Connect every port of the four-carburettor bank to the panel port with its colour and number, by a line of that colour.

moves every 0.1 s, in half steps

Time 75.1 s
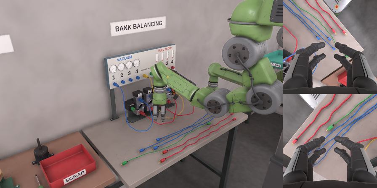C526 R605678558499600498401500511023t519481647i518520646m482519647r482480647e652610498 L516654491502600499482499402024t519520646i518480646m482480647r482520646e570605439

R588520533502528499500 L500576525501472502500
R590520532502534499500e521514488 L510580516501464502500e501516502
R591520530502538499500 L517580507501460502500
R590518532502538499500 L523580498501460502500
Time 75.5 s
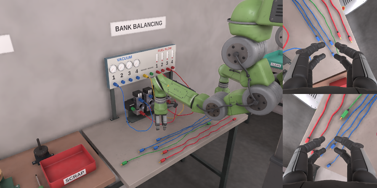C526 R624682565499600499406499535023t519481647i518520646m482519647r482480647e656612496 L518671495501600499507499400024t519520646i518480646m482480647r482520646e570609440

R590520532501538497500 L528578488503460503500
R585522532501538497500 L531574481503462503500
R578526530502538499500 L532568472501462502500
R567530529502538499500 L530558470500462500500
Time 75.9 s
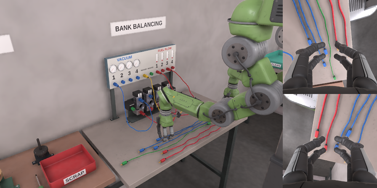C526 R641687571499600499420499559023t519481647i518520646m482519647r482480647e658613497 L524687490500600499535499406024t519520646i518480646m482480647r482520646e575614435

R548528521501530497500 L523540475501468502500
R525520512501522497500 L513524483501478502500
R508510504502512499500 L507510491
R502502499 L502504495500496500500
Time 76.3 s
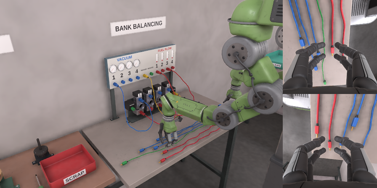C526 R646691574499600500429500570023t519481647i518520646m482519647r482480647e659614499 L527691488500600500547500412024t519520646i518480646m482480647r482520646e578615432

hold
hold
L502498499
hold
hold
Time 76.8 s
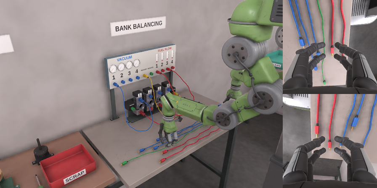C526 R646691574500600500428500570023t519481647i518520646m482519647r482480647e659615499 L527691488500600500548500412024t519520646i518480646m482480647r482520646e578615432

hold
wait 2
R499500496 L499500496
hold
R499500498
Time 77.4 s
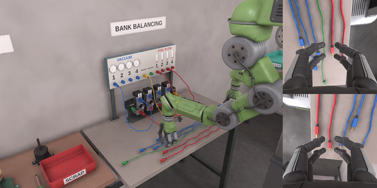C526 R646691574500600500428500570023t519481647i518520646m482519647r482480647e659615499 L526691487500600500548500412024t519520646i518480646m482480647r482520646e578615432

hold
hold
R501510497 L504508494502498499500
R504522499 L509520490502496499500
R504536499499498498500 L509536488500494500500
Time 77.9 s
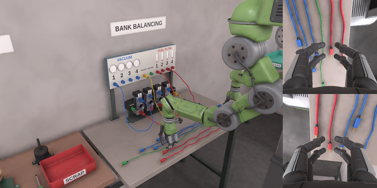C526 R646695574500600500428500570023t519481647i518520646m482519647r482480647e659615499 L527694486500600500550500413024t519520646i518480646m482480647r482520646e579616431

R503542501t500503500i500498500m500496500r500503500 L507544491500496500500t500497500i500502501m500503500r500497500
R502536499t500505500i500495500m500494500r500505500 L503538497t500495500i500504501m500505500r500495500
R501524497t500505500m500494500r500505500 L502524499m500505500
Rt500505500i500495500m500494499r500505500 L501510497t500495500i500506500m500505500r500495500
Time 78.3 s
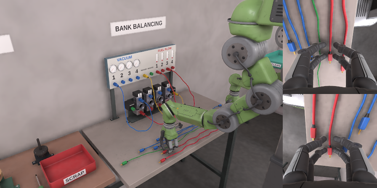C526 R646702574500600499428501569015t519485647i518516646m482514647r482485647e658617501 L528702486500600500551500414016t519515646i518483647m482485647r482516647e579618432

Rt500505500i500495500m500494499r500505500 Lt500495500i500506500m500505500r500495500
R501500497t500505500i500495500m500494500r500505500 L501500497t500495500i500506500m500505500r500495500
Rt500505500i500495500m500499500r500500499 Lt500495500i500506500m500501500r500499500
Rt500505500i500495500r500500499 Lt500495500i500506499
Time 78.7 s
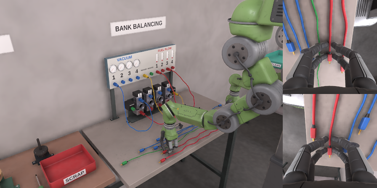C526 R646702574500600500428500569005t519491647i518511647m482512647r482485647e658617501 L528702486500600500551500414004t519509647i518490647m482486647r482514647e579618431

Rt500506500i500495500m500500499r500500499 Lt500495500i500506499r500500499
Rt500507500i500494500 Lt500495499i500507499
Rt500508499i500493499 Lt500494499
Rt500504498i500492499 Lt500494498i500510496m500509497r500492498
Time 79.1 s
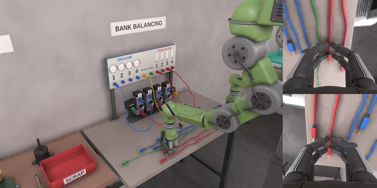C526 R646701574500600500428501569003t518492649i518511649m482513647r482485647e658617501 L528701486500600500551500414002t519508648i518490648m482486647r482514647e579618431

Rt500515492i500482491m500484493r500515494 Lt500483491i500525487m500524489r500477490
Rt500525486i500468481m500470484r500530485 Lt500473484i500538475m500536478r500465480
Rt500534479i500459470m500461475r500539476 Lt500470481i500541470m500539474r500462475
Rt500533479
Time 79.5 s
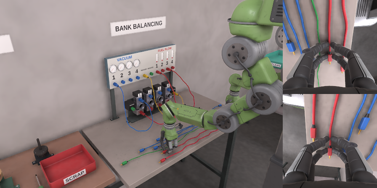C526 R646701574500600499428501569001t518492648i518509648m482511646r482488646e658617501 L528702486500600500551500414001t519507647i518490648m482489646r482512646e579618431

Lm500538475
R500498500r500536477 L500498500
R495490504 L494488506
R488480515500498500500 L484480520500502500500
R474478535500490500500 L468478543502510499500
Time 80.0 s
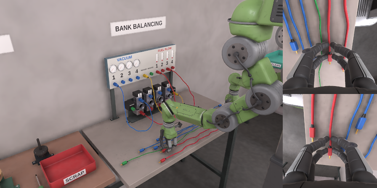C526 R645700576500600500427501569001t518493648i518509648m482511646r482488646e658617503 L527700488500600500550500414001t519507647i518490648m482489646r482512646e577618433

R463480551500482500500 L454478563502518499500
R455476560500474500500 L448470569500528500500
R457468558500468500500 L456458562501534502500
R465450546500464500500 L480440547501536502500
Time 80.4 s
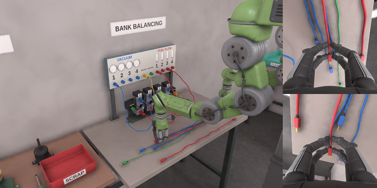C526 R636695587501600499416501555001t519493648i518509648m482511646r482488646e654614515 L517694501500600501533500406001t519507647i518490648m482489646r482512646e567616444

R478434529500466500500 L511432532500536500500
R490422514501466502500 L545444531500536500500
R495418504501464502500 L570464537500536500500
R489420498500464500500 L580478542500536500500
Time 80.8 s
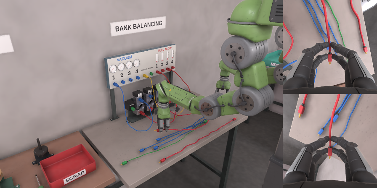C526 R633679592500600500405500532001t519493648i518509648m482511646r482488646e653610517 L524682509500600500507500400001t519507647i518490648m482489646r482512646e569613446

R479424495500466500500 L582486546500536500500
R468426494500466500500 L580492548499536498500
R461432492498466501500 L580494546501536497500
R454436489498466501500 L580494546502536499500
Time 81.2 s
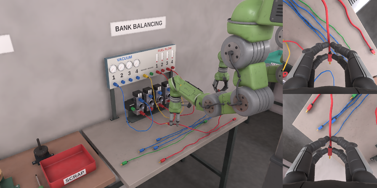C526 R627664591500600500400500507001t519493648i518509648m482511646r482489646e651605517 L542680519500600500481500402001t519507647i518490648m482489646r482512646e573612448

R450438486500466500500 L582496546502536499500
R446442485500464500500 L581496544499536498500
R442446486498464501500 L581496544499536498500
R440448485498466501500 L582496546502536499500
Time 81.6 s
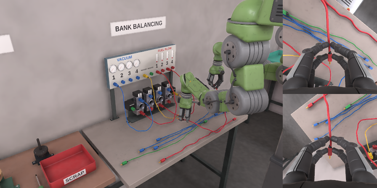C526 R615652588500600500402500480001t519493648i518510648m482511646r482489646e647599518 L559680529500600500455500410001t519507647i518490648m482489646r482512646e575611454

R438450486500466500500t500532480 L580498546502536499500
R436450486500466500500 L580498546501536497500
R437450488498466501500 L578496547499536498500
R442456491498466501500 L572496547500536500500
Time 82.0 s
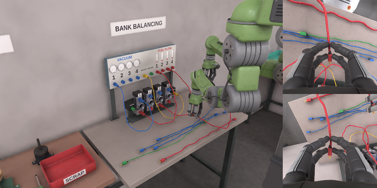C526 R602642586501600500410501457001t519493648i518510648m482511646r482489646e641594521 L576680539500600500433500426001t519507647i518490648m482489646r482512646e579610462

R448462497500466500500 L560496545502534499500
R463476504500474500500 L535496534501528497500
R477488508499482503500 L510496522501520497500
R491496503499490503500 L499498509502510499500
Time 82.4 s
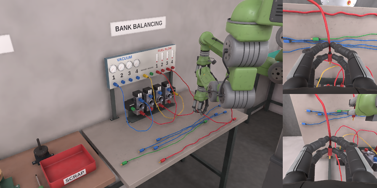C526 R594637587500600500420500440001t519493648i518510648m482511646r482489646e636590525 L584679547500600500419500441001t519507647i518490648m482489646r482512646e582608470

hold
hold
hold
hold
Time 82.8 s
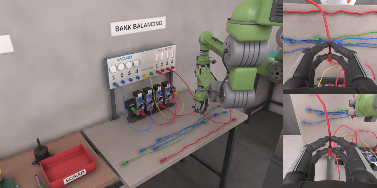C526 R593636587500600500421500438001t519493648i518510648m482511646r482489646e636590525 L584679548500600501419500442001t519507647i518490648m482489646r482512646e582608470

hold
R499500498 L497500499
hold
hold
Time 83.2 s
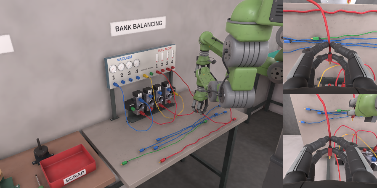C526 R593637588500600500421500438001t519493648i518510648m482511646r482489646e636590525 L584679548500600501419500442001t519507647i518490648m482489646r482512646e582608470

hold
hold
B501500500
B507500500
B517500500
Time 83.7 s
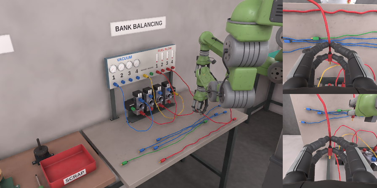C526 R593636588500600500421500438001t519493648i518510648m482511646r482489646e635590526 L583679548500600501419500442001t519507647i518490648m482489646r482512646e581608471

B529501500
R493504505499500498500 B538501500
R492504507 B545501500
B547501500
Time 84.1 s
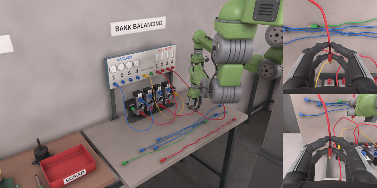C526 R584636600500600500421500438001t519493648i518510648m482511646r482489646e626590538 L574679560500600501419500442001t519507647i518490648m482489646r482512646e572608483

B546501500
R504496492 B542500500
B536500500
B526500500
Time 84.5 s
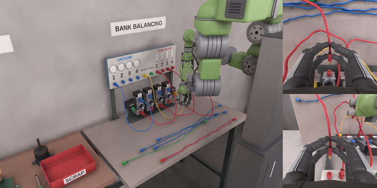C526 R573637614500600499421500438001t519493648i518510648m482511646r482489646e615590551 L564680574500600500419500442001t519507647i518490648m482489646r482512646e562608497

B515501500
hold
hold
hold
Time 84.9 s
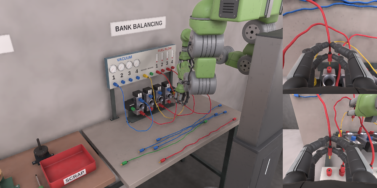C526 R570636618500600500421500438001t519493648i518510648m482511646r482489646e613590554 L561679578500600500419500442001t519507647i518490648m482489646r482512646e559608500

hold
hold
hold
hold
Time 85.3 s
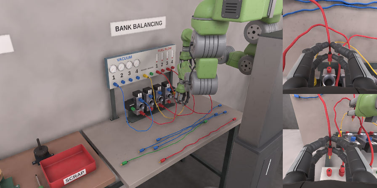C526 R571637617500600500421500438001t519493648i518510648m482511646r482488646e613590555 L561679578500600501419500442001t519507647i518490648m482489646r482512646e559608500

hold
hold
hold
hold
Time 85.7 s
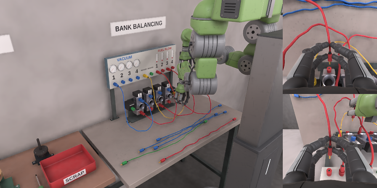C526 R571636617500600500421500438001t519493648i518510648m482511646r482488646e613590555 L561679577500600501419500442001t519507647i518490648m482489646r482512646e559608500

hold
R495500504 L495506504
R491498512 L493514509
R485496518 L487526517
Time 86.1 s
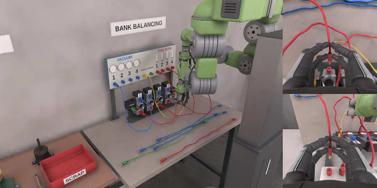C526 R570637619500600500421500438001t519493648i518510648m482511646r482488646e612590556 L560681579500600500419500442001t519507647i518490648m482489646r482512646e559608501

R483496525 L483532523
R481496526 L481532526
R481496524 L481524526
R486498515503500501500 L484512520
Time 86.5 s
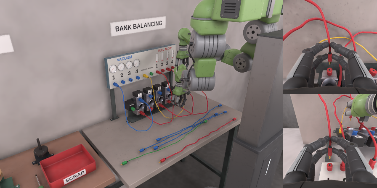C526 R566636624500600499421500438001t519493648i518510648m482511646r482488646e608587561 L557687584500600500419500442001t519507647i518490648m482489646r482512646e557607509

R492498507 L489502512
R496496501 L495498504
hold
hold
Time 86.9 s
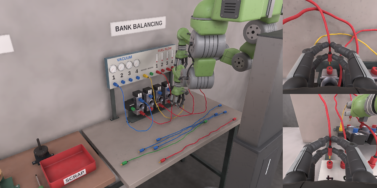C526 R565636626500600500421500438001t519493648i518510648m482511646r482488646e607587562 L555688587500600500419500442001t519507647i518490648m482489646r482512646e557607511

hold
hold
hold
R492500507500498500500 L492500507498500501500
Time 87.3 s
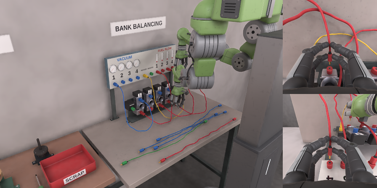C526 R565636626500600500421500438001t519493648i518510648m482511646r482488646e607587562 L555688587500600500419500442001t519507647i518490648m482489646r482512646e557607511

R487500517500496500500 L484502516
R484500520 L482500521
R483500519 L483500519
R486498515500500500500 L487496517
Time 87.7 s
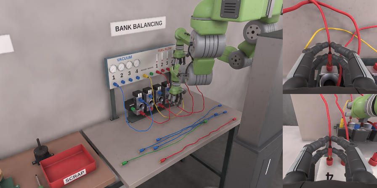C526 R561637631500600500422500437001t519493648i518510648m482511646r482488646e604585567 L551689591500600499419499442001t519507647i518490648m482489646r482512646e555604517

R489496512 L489496512
R493496505 Lr500463476
R494496502
hold
